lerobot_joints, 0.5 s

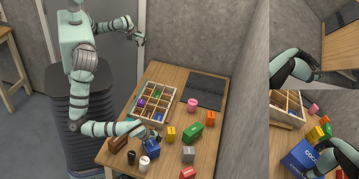R joints -18 21 33 113 76 -89 -9, 278 -463 63, 0 0 -100, 99 17 -1, 56, tips 13 5 105, 17 73 106, 4 74 105. L joints 17 42 -18 131 63 -113 79, 409 237 187, 0 0 -100, -100 0 0, 13, tips 13 -26 105, 18 -52 106, 3 -52 105. Torso joints 344. Base. Camera 1 -1186 1136, 19 71 -68, 97 -25 1
{"right_j1.pos": -18.2, "right_j2.pos": 20.8, "right_j3.pos": 33.0, "right_j4.pos": 113.2, "right_j5.pos": 76.4, "right_j6.pos": -89.0, "right_j7.pos": -8.6, "right_grip.pos": 70, "right_thumb_x.pos": 13.0, "right_thumb_y.pos": 4.9, "right_thumb_z.pos": 104.8, "right_index_x.pos": 17.5, "right_index_y.pos": 73.1, "right_index_z.pos": 105.6, "right_middle_x.pos": 3.6, "right_middle_y.pos": 73.9, "right_middle_z.pos": 105.5, "left_j1.pos": 16.7, "left_j2.pos": 42.4, "left_j3.pos": -17.8, "left_j4.pos": 130.6, "left_j5.pos": 63.1, "left_j6.pos": -113.1, "left_j7.pos": 78.8, "left_grip.pos": 17, "left_thumb_x.pos": 13.2, "left_thumb_y.pos": -26.0, "left_thumb_z.pos": 104.7, "left_index_x.pos": 18.1, "left_index_y.pos": -52.0, "left_index_z.pos": 105.7, "left_middle_x.pos": 3.1, "left_middle_y.pos": -52.0, "left_middle_z.pos": 105.1, "t1.pos": 344.3, "forward.pos": 0.0, "left.pos": 0.0, "turn_left.pos": 0.0}

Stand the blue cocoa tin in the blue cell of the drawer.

{"right_j1.pos": -18.6, "right_j2.pos": 22.7, "right_j3.pos": 33.1, "right_j4.pos": 115.5, "right_j5.pos": 78.0, "right_j6.pos": -90.8, "right_j7.pos": -5.1, "right_grip.pos": 48, "right_thumb_x.pos": 12.9, "right_thumb_y.pos": 19.7, "right_thumb_z.pos": 103.8, "right_index_x.pos": 17.5, "right_index_y.pos": 63.5, "right_index_z.pos": 105.5, "right_middle_x.pos": 3.4, "right_middle_y.pos": 66.7, "right_middle_z.pos": 104.6, "left_j1.pos": 16.7, "left_j2.pos": 42.4, "left_j3.pos": -17.7, "left_j4.pos": 130.6, "left_j5.pos": 63.1, "left_j6.pos": -113.0, "left_j7.pos": 78.8, "left_grip.pos": 17, "left_thumb_x.pos": 13.2, "left_thumb_y.pos": -26.1, "left_thumb_z.pos": 104.7, "left_index_x.pos": 18.0, "left_index_y.pos": -51.3, "left_index_z.pos": 105.7, "left_middle_x.pos": 3.1, "left_middle_y.pos": -52.0, "left_middle_z.pos": 105.1, "t1.pos": 344.3, "forward.pos": 0.0, "left.pos": 0.0, "turn_left.pos": 0.0}
